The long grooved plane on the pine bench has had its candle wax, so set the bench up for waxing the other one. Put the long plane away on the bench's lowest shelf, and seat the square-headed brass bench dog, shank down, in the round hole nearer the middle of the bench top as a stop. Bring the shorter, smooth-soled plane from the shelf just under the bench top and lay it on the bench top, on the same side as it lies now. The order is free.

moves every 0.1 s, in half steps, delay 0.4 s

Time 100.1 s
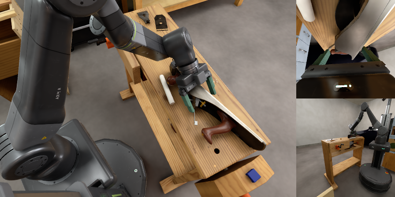C562 R548640318544571445578500563104e469532318

R498498501500500500460
R498498501500500500460
R498498501500500500460
R498500501500500500460
R498500499500500500460
R497500497500500500490
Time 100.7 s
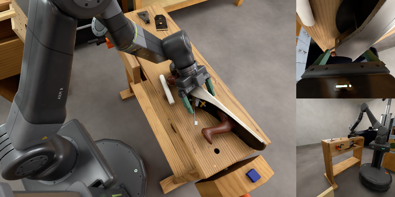C562 R548642318544571445578500563104e470533319

R497500497500500500490
R498500499500500500490
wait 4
R498500499499500502500
R500498500495502505500
R503496503491502513500
R505494505485502519500
R508494506481500522500
R508494508480500524500
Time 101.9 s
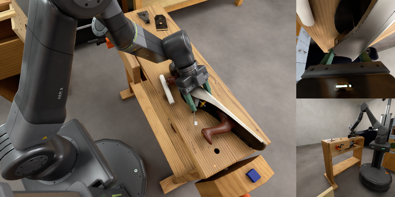C562 R548642319544571445578500563075e470533319

R508494508478500527500
R508494508478500527500
R508496506479500522500
R508496506483500519500
R505498503485500514500
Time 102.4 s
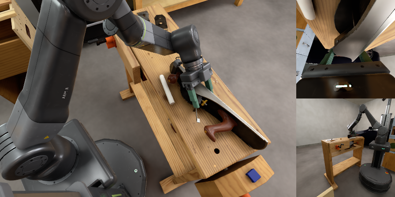C562 R550640320534570437576520562075e473538322

R502498501490500509500
hold
R498500499
hold
hold
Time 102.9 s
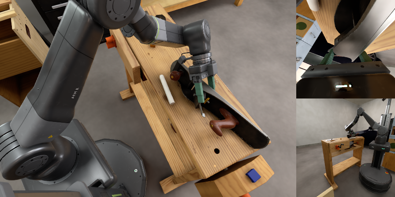C562 R553639322521564426570543557075e479546327

R498500499495502504500
R500500500493502506500
R501500502491502511500
R503498503487502514500
R505498505485500519500
R505498505481500522500
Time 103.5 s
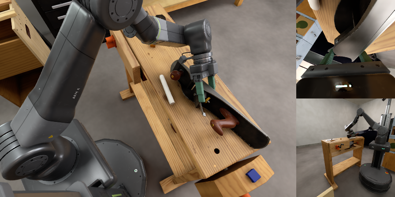C562 R553639323520563425569545557075e479547328

R508496506479500522500
R508496506479500522500
R508494506479500522500
R507490504481500522500
R505488505483500519500
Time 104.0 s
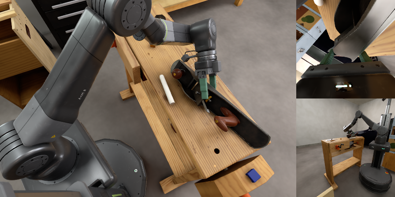C562 R555639324512557419562560551075e484554332

R505484503485500514500
R503482503488500510500
R502482501491500507500
hold
R498482501
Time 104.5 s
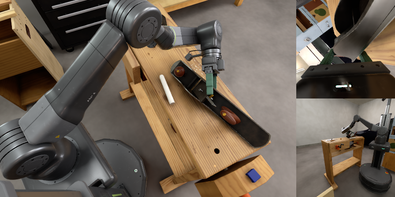C562 R558639327501545411548578540075e489568336

hold
hold
R497482503492498500500
R497480503490498503500
R497476503491496505500
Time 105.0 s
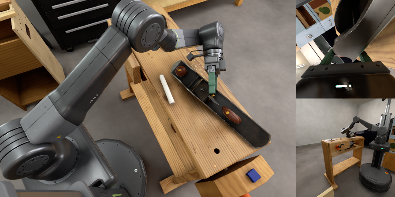C562 R559639327499542409544582537075e491571337

R498466507489494505500
R498466507486494502500
R497474505488496501500
hold
hold
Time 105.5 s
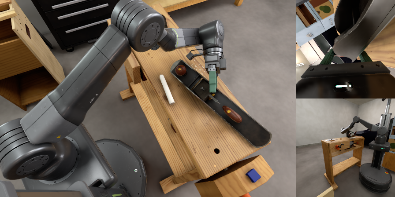C562 R559638327499541409541583537075e491570337

R498486501491500498500
R496488501
R496488501
R496486501
R494474500492498502500
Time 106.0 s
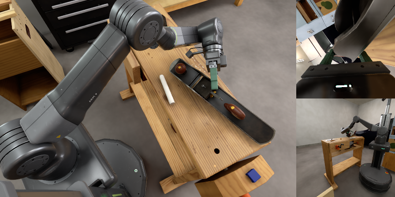C562 R559635328502538407538585536075e490570337

R492466500490496503500
R490460501490496503500
R492462500490496503500
R494472500
hold
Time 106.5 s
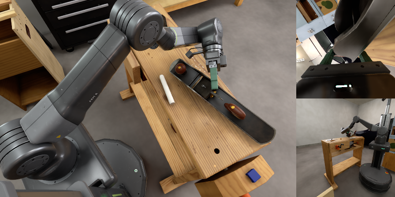C562 R559634328502537407538586535075e490570337

R496486501
hold
hold
hold
R496486501
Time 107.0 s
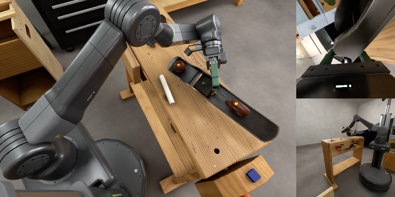C562 R558629328504535406535587534075e488566337

R496484499
hold
R496486501
hold
hold
R490486501
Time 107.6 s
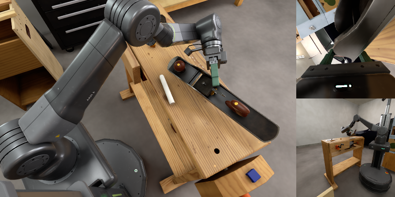C562 R558629327504535406535587534075e488566337

R484486500
R471486502492498500500
R459486503
R445486503492498502500
R435484504
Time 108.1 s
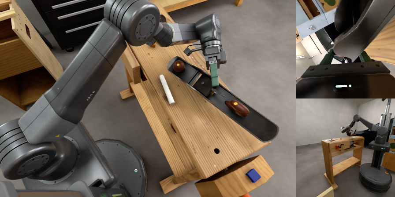C562 R557629327504535406535587534075e488566337

R424486503492498502500
R416486505492496500500
R412486504492496502500
R410486505494498502500
R412488504494498502500
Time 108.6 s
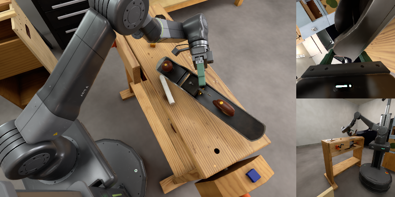C562 R544628328506534406534588533075e481558337

R412490504492496500500
R411490502492496500500
R411488502492496502500
R411488502
R411490502494496500500
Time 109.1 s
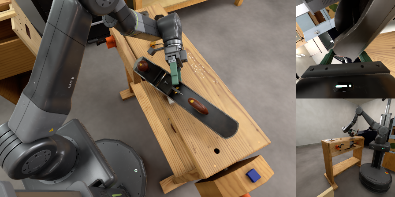C562 R522628328509533406532588534075e468547339

R411492502494496500500
R411492502494496500500
R411490502494496500500
R411490500
R413492500494496502500
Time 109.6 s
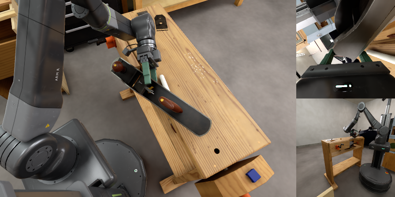C562 R499629329513533406531588535075e454539340

R415492499494496502500
R421492499494496500500
R429490499491496498500
R442492500
R454492498
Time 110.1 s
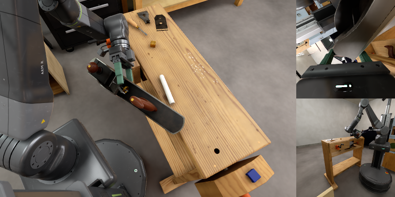C562 R476629330516534407529588537075e439534341

R470490498494500500500
R482490497
R491490496
hold
R498488499
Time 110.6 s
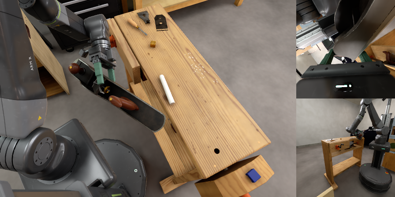C562 R461630330519533407528588537075e428532342

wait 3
R501488498
R503488495
hold
hold
R498488499
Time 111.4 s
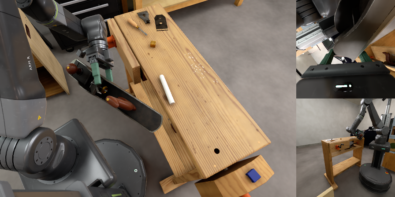C562 R459630330519533408528588537075e426532342

hold
R499490498
R499494498
R499500498e498508494
R498508499e498516492
R499514498e498522494
R500518500e499526498
